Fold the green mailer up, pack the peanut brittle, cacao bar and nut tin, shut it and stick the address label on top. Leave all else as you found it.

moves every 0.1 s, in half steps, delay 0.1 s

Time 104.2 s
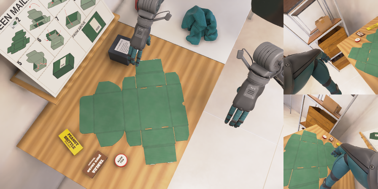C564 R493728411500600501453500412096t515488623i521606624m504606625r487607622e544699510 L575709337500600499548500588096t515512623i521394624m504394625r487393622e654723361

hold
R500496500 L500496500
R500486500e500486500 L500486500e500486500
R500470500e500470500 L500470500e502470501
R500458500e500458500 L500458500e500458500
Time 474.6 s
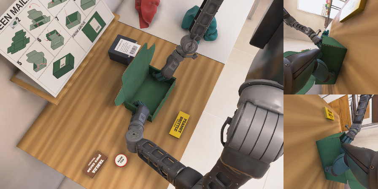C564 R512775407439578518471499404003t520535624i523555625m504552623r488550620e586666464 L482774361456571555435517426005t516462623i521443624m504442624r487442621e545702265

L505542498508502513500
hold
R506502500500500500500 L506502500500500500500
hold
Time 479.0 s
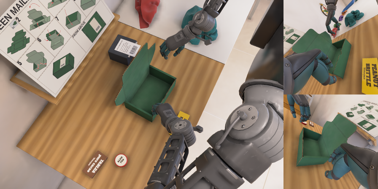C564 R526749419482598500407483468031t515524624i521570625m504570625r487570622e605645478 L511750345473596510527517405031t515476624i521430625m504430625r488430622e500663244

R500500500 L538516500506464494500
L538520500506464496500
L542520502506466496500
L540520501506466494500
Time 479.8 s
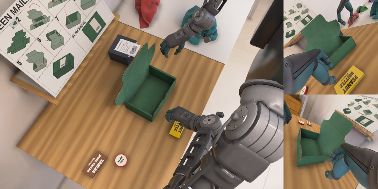C564 R527748421486599497405486474031t515524624i521570625m504570625r487570622e605644478 L529758344480598506575519437031t515476624i521430625m504430625r488430622e513683252

L529514501504474495500
L513506500
L502502501500498500500
hold
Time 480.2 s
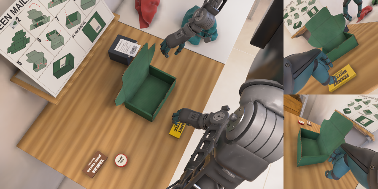C564 R527748421486599497405486474031t515524624i521570625m504570625r487570622e605644478 L535761344482598505586518452031t515476624i521430625m504430625r488430622e520690255

hold
hold
L498500499
hold
L498500499
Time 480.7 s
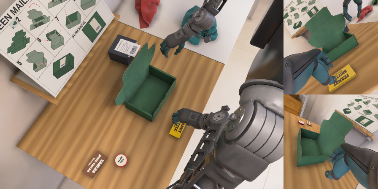C564 R527748421486599497405486474031t515524624i521570625m504570625r487570622e605644478 L535761344482598506586518452031t515476624i521430625m504430625r488430622e520690255

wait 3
Lt500502500i501498501m500499500
Lt500510501i501489502m501493501r500506497
Lt500522501i502480502m501481502r501520484
Lt500529500i502471499m502472501r502530464
Lt500525498i502478498m502471499r502522455
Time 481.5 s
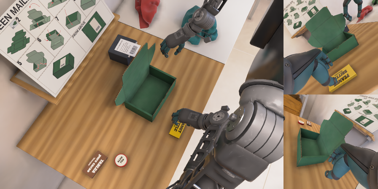C564 R527748421486599497405486474031t515524624i521570625m504570625r487570622e605644478 L535761344482598506586518452049t515485625i522419627m504423626r488437617e520690255

Lt500517497i501485497r501511464
Lr501502482
Li500497499r500501493
Lm500499500r500499495
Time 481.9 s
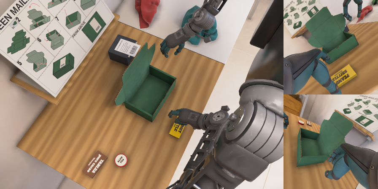C564 R527748421486599497405486474031t515524624i521570625m504570625r487570622e605644478 L535761344482598506586518452096t515511623i523396625m506395625r490461571e520690255

Lt500496501i500502501m500502500
L497516503499500497500t500491501i500512501m500512500r500499498e493502508
L492536504498498493500e493504514
L489544507496498492500t500494500i500504500m500505500
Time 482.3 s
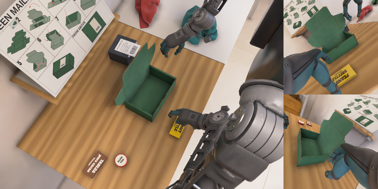C564 R527748421486599497405486474031t515524624i521570625m504570625r487570622e605644478 L535761344483598505586518452096t515510624i523396625m506395625r490460566e519690256

L490546505494500492500t500497500i500499499m500501500
L494542504495500490500t500490501i500503500m500505500r500500499
L495536502497500490500t500497501i501500500m500501500r500501500
L495532502496500492500t500499500i500501500m500501500r500501500
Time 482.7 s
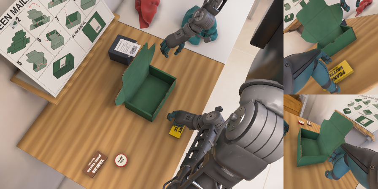C564 R527748421486599497405486474031t515524624i521570625m504570625r487570622e605644478 L534772345489599502587510452080t515501624i523405625m506405625r490460566e519691259

L496532501496500492500r500500501
L497522501498500495500i500501500
Lt500501500
hold
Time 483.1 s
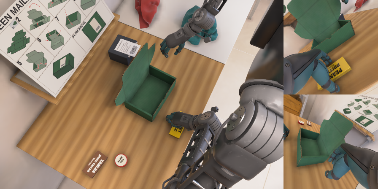C564 R527748421486599497405486474031t515524624i521570625m504570625r487570622e605644478 L533778346495600499588504452079t514500624i523406625m506406625r490460566e519692260

hold
Lt501491500i500508500m500508500
Lt501489500i500511500m500512500
Lt501488500i500511500m500512500
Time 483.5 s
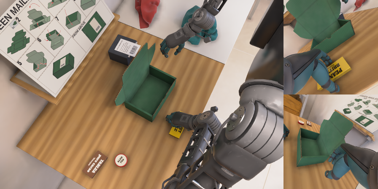C564 R527748421486599497405486474031t515524624i521570625m504570625r487570622e605644478 L533778346496600499588503452074t514499624i524410626m506410625r490460567e519692260

L498506499t501487500i500511500m500512500
Lt501487500i500512500m500512500
Lt501487500i500510500m500505500
Lt501487501m500505500
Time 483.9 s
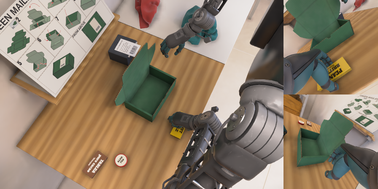C564 R527748421486599497405486474031t515524624i521570625m504570625r487570622e605644478 L534778345496600499588503452055t514495624i524425626m506425626r490460567e519692260

Lt502486501m500503500
Lt502487500
Lt502488500
hold
Lt502497499i500503499m500502499r500500499
Lt502493500i499505499m500504499r500500498
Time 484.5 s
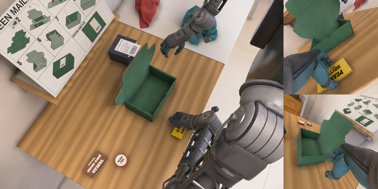C564 R527748421486599497405486474031t515524624i521570625m504570625r487570622e605644478 L534778345496600499588502452048t513492625i524428626m506428626r490460567e519692260

Lt502488499i499506499m500506498r500500497
Lt502486500r500500497
Lt502484500m500504499r500500497
Li500504499m500504499r500500497
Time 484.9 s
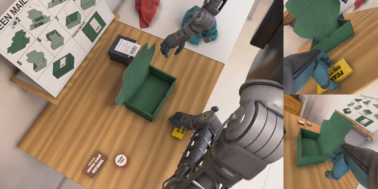C564 R527748421486599497405486474031t515524624i521570625m504570625r487570622e605644478 L534778346496600499588503452047t514493624i523431625m506432625r490460563e519692260

Lr500500497
Lr500500497
L496502499t501484499r500499497
L497488497502500507500m500504499r500499497
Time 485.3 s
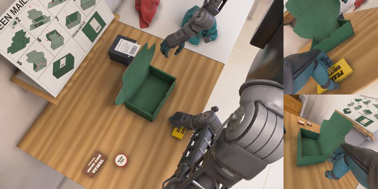C564 R527748421486599497405486474031t515524624i521570625m504570625r487570622e605644478 L534778346496600499588503452046t514493624i524432625m506432625r490460560e519692260

L499472497505500510500
L505454498505500510500
L507442498504500508500i499506499m500507498r500499499e494490487
L507434498502500507500e490488486
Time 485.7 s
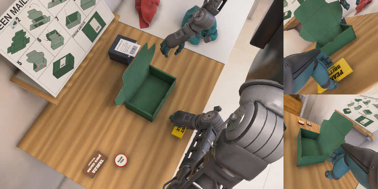C564 R527748421486599497405486474031t515524624i521570625m504570625r487570622e605644478 L534771345490600501587509452045t514491624i524430625m506431625r490459557e519691258

L503428499502500505500e490486486
L499424504502500505500r500499499e489486488
L489430515501502504500
L468452538499506502500
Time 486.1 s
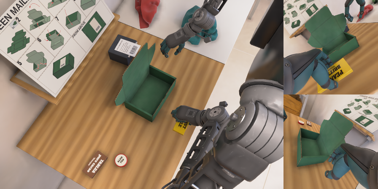C564 R527748421486599497405486474031t515524624i521570625m504570625r487570622e605644478 L534755345487599503587513452045t514491624i524430625m507431625r490457556e517688255

L449476557500508500500
L439492566499508497500
L439502568499508497500
L439508568499508497500e467498546
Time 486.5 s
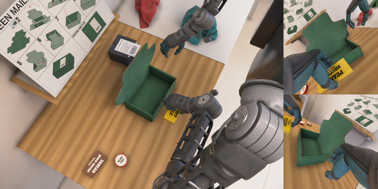C564 R527748421486599497405486474031t515524624i521570625m504570625r487570622e605644478 L523751358488599503584512447045t514491624i524430625m507431625r490457556e512688260

L439508568499510496500e482504540
L438506572499510496500e535532522
L441506569499510496500e587558517
L443508567499508497500e613568528
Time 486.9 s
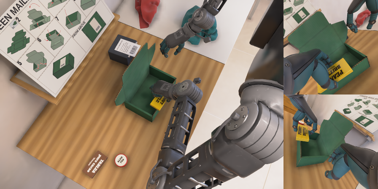C564 R526748421486599497405486474031t515524624i521570625m504570625r487570622e605644478 L512752371490599503581510442045t514491624i524430625m507431625r490457556e511690268

L445508557498508499500e607558541
L466506531e566532529
hold
hold
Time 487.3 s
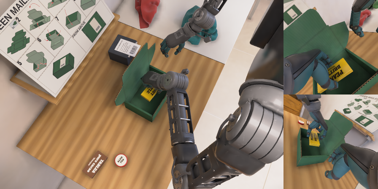C564 R527748421486599497405486474031t515524624i521570625m504570625r487570622e605644478 L502753383492600502578507438045t514491624i524430625m507431625r490457556e531701275

hold
hold
Lt499486499i500506499m499507498
hold
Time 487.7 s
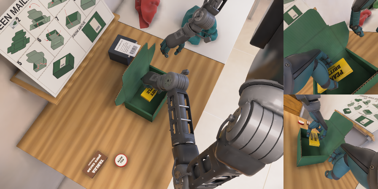C564 R527748421486599497405486474031t515524624i521570625m504570625r487570622e605644478 L502753382491600502578508438045t514491624i524430625m507431625r490457556e531702275

L502500501
hold
hold
hold
L498526499499500497500t502487499
